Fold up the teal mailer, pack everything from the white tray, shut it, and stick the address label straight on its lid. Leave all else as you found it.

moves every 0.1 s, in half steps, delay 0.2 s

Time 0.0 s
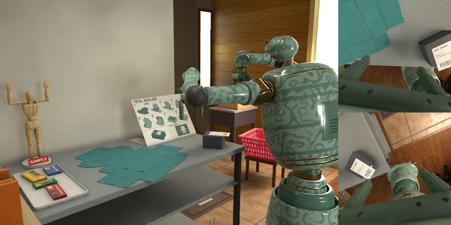C510 R609549664501600500587499549110e676498690 L529571605500600499587501550110e529532535

hold
R502492499 L501494498
R503478497e506470487 L502478499e502488499
R501462496502500501500e510446478 L503462497502500501500e502478501
R502448494e509438473 L503448497e501476504
R503450497e508446477 L501450498e500476506
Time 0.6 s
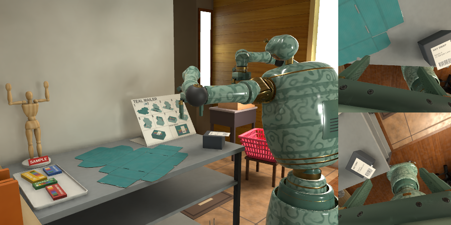C510 R609544663500600501587499549110e677492688 L529566605499600500587501549110e530530535

R499456502e509452482 L499456502e501470504
R500462500e507456483 L502460501e501468502
R501462498e506456485 L502460499e501466502
R500460500e507456483 L500460500e503460503
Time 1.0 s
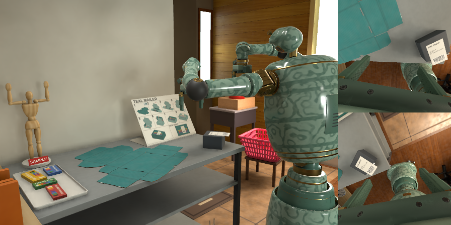C510 R609534663500600501587499549110e678481683 L530556605499600500587501549110e530523536

R499464502e504458485 L499466502e502460501
R499478502498500499500e503468490 L499478502e504464499
R499494502e501484496 L500492500498500499500e502478499
hold
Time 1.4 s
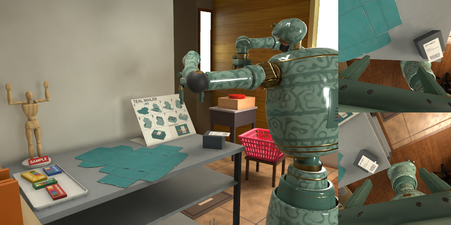C510 R609527663501600501587499549110e679472680 L529549605499600500587501549110e531515536

hold
hold
hold
hold
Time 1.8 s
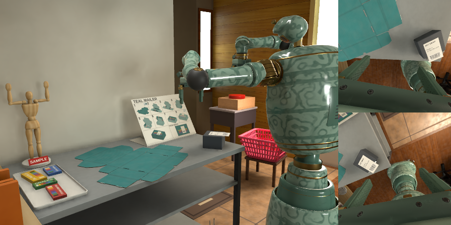C510 R608528664501600500587499549110e679472680 L529550606500600499587501549110e531514537

R499500498498502501500
R496502491495506503500
R494504484490510506500e503502503
R490506475483514508500e505502503
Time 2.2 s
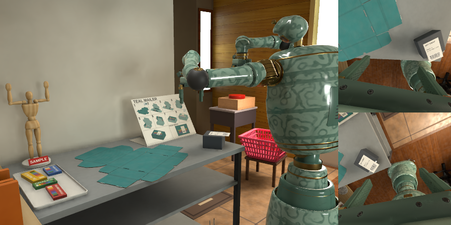C510 R608528663500600498588501548110e679473680 L529549605500600499587501549110e531514536

R486506467477520508500e506508508
R483506462471526509500e506512510
R479502455464532509500e510512511
R475498448458540509500e510518515
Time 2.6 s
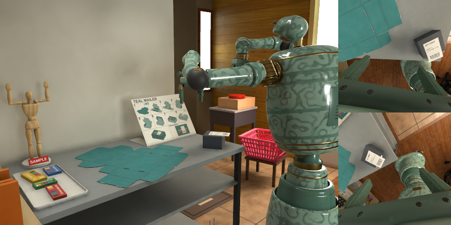C510 R606530657494599486593511536110e680473681 L529549605500600499587501549110e531514536

R469492444450546507500e512518516
R464484443443554505500e512520516
R458472447435562501500e514520516
R452462454428566497500e514526518
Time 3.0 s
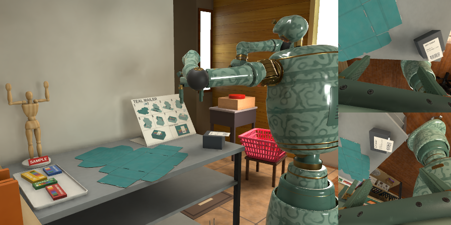C510 R598528644477587455597522494110e682477684 L529549605500600499587501550110e531514536

R448450463420572491500e516528519
R443444481411578484500e518532519
R439442504405582477500e519534522
R438446531396584470500e521534520
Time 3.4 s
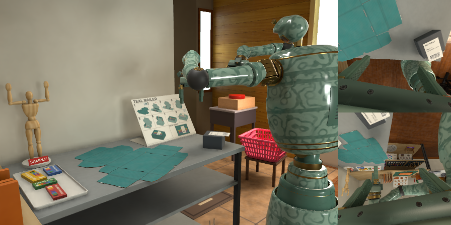C510 R589520637456561434583501445110e684481687 L529549605500600499587501549110e531514536

R441452557391584467500e522532518
R447470581388586462500
R454494604383586458500
R465520621379586457500
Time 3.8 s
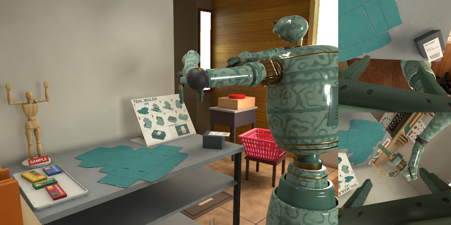C510 R574510647421523444524426437110e689488691 L529549605500600499587501549110e531515536

R484548628379586457500
R505576628381586456500
R525602623384588454500
R546622607390588456500
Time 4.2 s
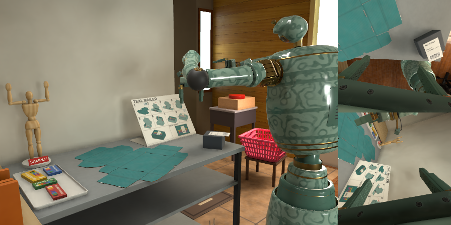C510 R570519674403521485476405522110e694496694 L529549605500600499587501549110e531515536

R567634588396588456500e523528508
R588640567404586456500
R602636546415584454500
R609626525425580455500e515524504
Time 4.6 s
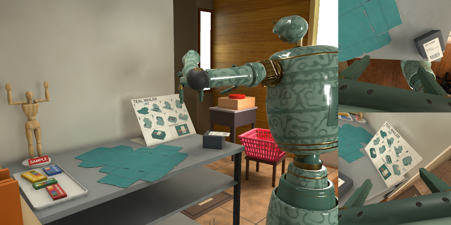C510 R583546693417554517492459591110e699503696 L529549605500600499587501549110e531515536

R614614506433576455500e518522503
R614600491443568456500e514520502
R611582480452562456500e512516501
R606568475460556456500e508516502
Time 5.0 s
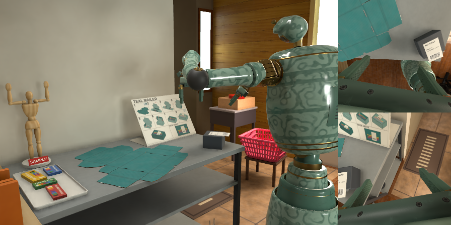C510 R606571696451585520539502592110e703507697 L529549605500600499587501550110e531514536

R597552472467548460500e510512501
R584540471472540464500e508512500
R572528472479532470500e506510500
R558522476484526475500e504508501
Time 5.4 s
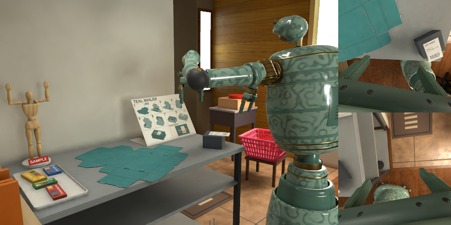C510 R627583691483598509571506570110e706511697 L529549605500600499587501549110e531514536

R546514481487520480500e504506501
R532508488492512485500e502504501
R517504492496506491500e500502500
R507502496
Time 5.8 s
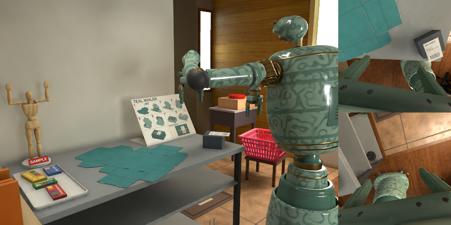C510 R637586687498600501581501558110e707512698 L529549605500600499587501549110e531515537

hold
hold
L530534527500498500500
L561570551502496501500
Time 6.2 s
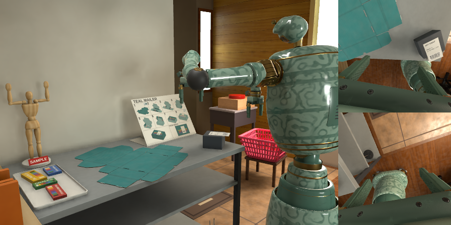C510 R638586687500600500582500557110e707512698 L529549605500600499587501549110e531515536

L572584563502494501500
L572584563502494501500
R501498498 L572584563502494499500
L572584563502494499500
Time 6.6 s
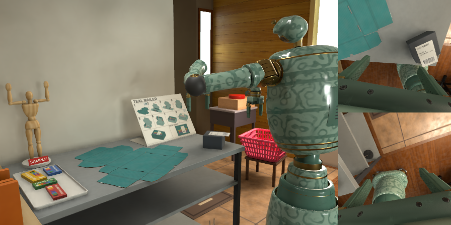C510 R638586687500600500582500557110e707512698 L543566618499600499585501553110e529525549

L574584563502494501500
L569576558502494501500e527570569
L544548537
L515516512
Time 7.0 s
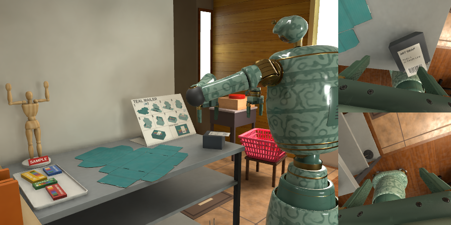C510 R638586687500600500582500557110e707512698 L558584631500600500582500557110e532539564

hold
hold
hold
B500503500
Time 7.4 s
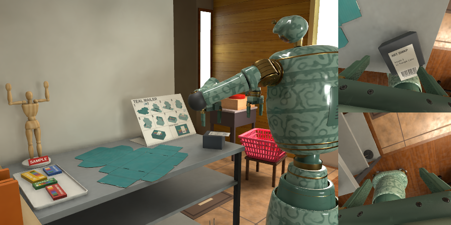C510 R638586687500600500582500557110e707512698 L560586633500600500582500557110e534541566

B500508501
B500514503
B500521504
B500526504
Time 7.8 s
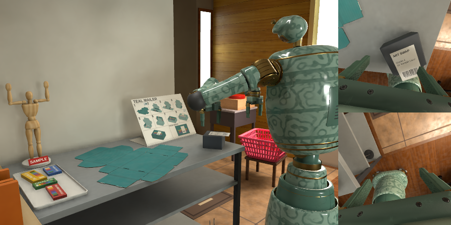C510 R635586685500600500582500558110e704512696 L557586631500600500582500557110e531541564

B500531505
B500537506
B499542507
B499546507
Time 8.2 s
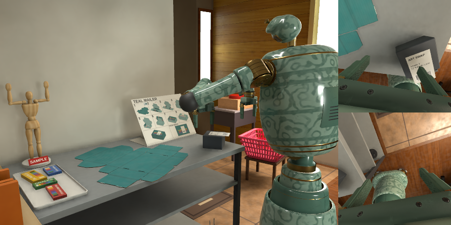C510 R621586678500600500581500559110e690512690 L544586623499600500581500558110e519541555

B500550508
B500554509
B499557509
L501500498 B499560510
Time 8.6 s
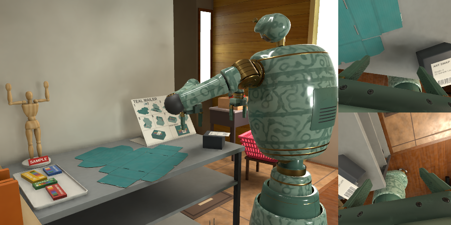C510 R600586666500600500579500561110e669512680 L525586609500600500580500560110e502541541

B499561510
B499563510
B500564510
B500564511
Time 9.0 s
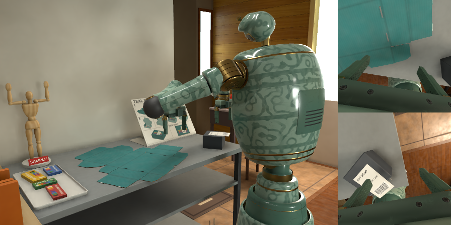C510 R575586651500600500578500563110e644512666 L501586591500600500578500563110e480541522

B499564511
B499563510
B499561509
B499558509
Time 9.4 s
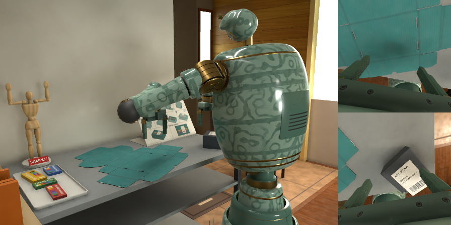C510 R549586633500600500576500565110e617512651 L477586572500600501576500565110e458541502

B500555509
B500552509
B499549508
B499545507
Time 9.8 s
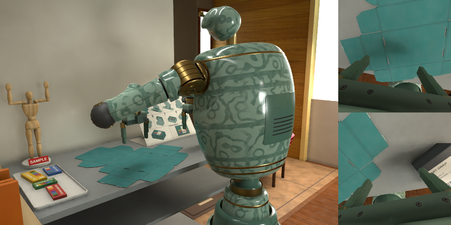C510 R526586618500600501574500567110e594512638 L456586554500600501574500567110e439541485

B500540507
B500534506
B500530505
B500524504
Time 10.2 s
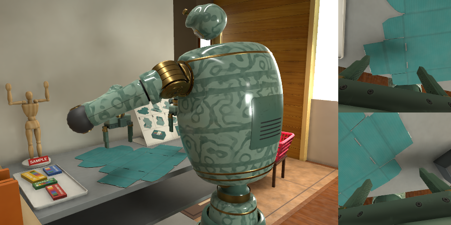C510 R510586606500600501572500569110e577512627 L441586541500600501573500569110e426541471

B500518503
B500512502
hold
hold
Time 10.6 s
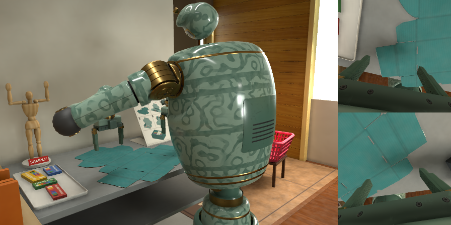C510 R503586601500600501572499570110e570512622 L434586535500600501572500569110e420541465

hold
hold
hold
R525542523500484500460 L483546508500482500460
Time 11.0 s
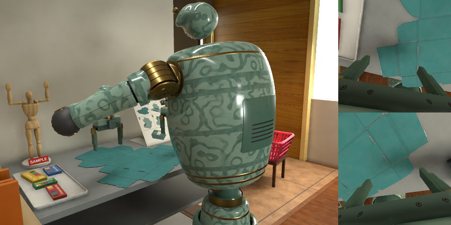C510 R503586601500600500572500570110e570512622 L434586535500600500572500569110e419541465

R550584546500468500460 L466594518500464500460
R562604556500462500460 L459614522500458500460
R556600552500462500460 L459610520500460500460
R544588539500472500460 L472594511500472500460
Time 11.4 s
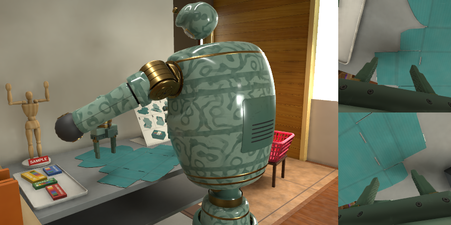C510 R511601609500600500557500582066e578522623 L429602538500600500556500583066e423549466

R529572524502482501464 L486570505502486501464
R514550510 L496544501502494501500
R503532503 L500526500e513518499
R500518500499500502500 L500518500
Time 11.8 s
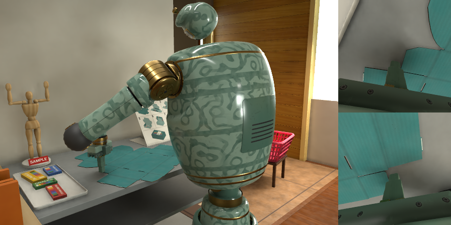C510 R518617614500600500544500590000e583531621 L425617539501600500544500590000e427556468

R501514498 L500514500
R500508500500500500500
hold
hold
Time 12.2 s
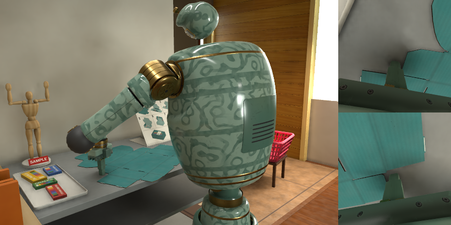C510 R517619614500600500544500590000e583532621 L425619539500600500544500590000e428557468

R497506497 L506510502
R491502495 L510506503
R486500492 L515502504
R486498492 L517500505
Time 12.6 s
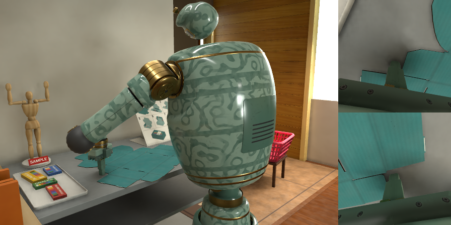C510 R517619614500600500544500590000e582532621 L425619539500600500544501590000e428557468

R494496482499506502500 L507498506502504499500
R503496472500512500500 L490498508502510501500
R509498467500514500500 L481498509500512500500
R509498467500514500500 L480498511500512500500
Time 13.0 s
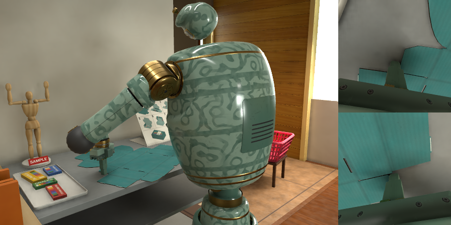C510 R516619610500600500548500588000e581533621 L426619541500600500547500588000e428557469

R509500467500514500500 L480498511500514500500
R507500467500512500500 L480500511500514500500
R505500464500512500500 L480500511500512500500
R505498464498514499500 L480498511502512501500
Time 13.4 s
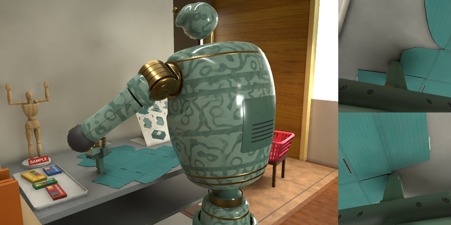C510 R517619604500600500556500583000e581533621 L422619543500600500555500584000e428557471

R505498466498514499500 L480500511502514501500
R505500466500512500500 L482500512500514500500
R505500466500512500500 L482498514500514500500
R503500466500514500500 L482498514500514500500
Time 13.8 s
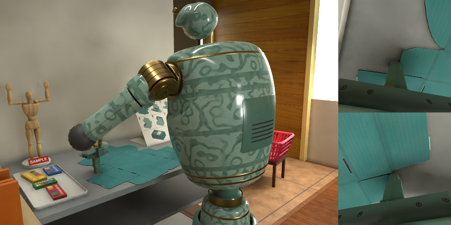C510 R519619596500600500564500577000e580534620 L417619546501600500564500577000e428557475

R503500466500512500500 L482500514501514502500
R504498468499512502500 L484498512501512502500
R508496479 L483496508
R512492493 L484494504500502500500
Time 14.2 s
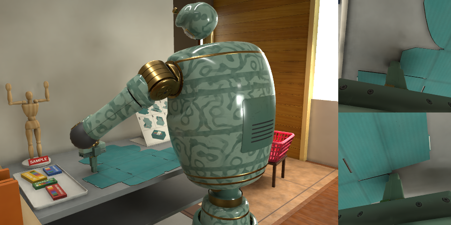C510 R519618589500600500571500570000e579535620 L413619548500600500571500570000e428556478

R502474507 L484492504
R484458521 L486492505
R454468550 L490496506
R427486580 L493500504
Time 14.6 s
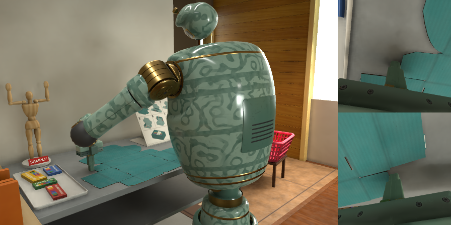C510 R519613590499600500572500569000e580532621 L410617550500600500572500570000e428555480

R415496593
R415496593500500500500 L498502499
R414496595 L500504500
R417500592 L500504500
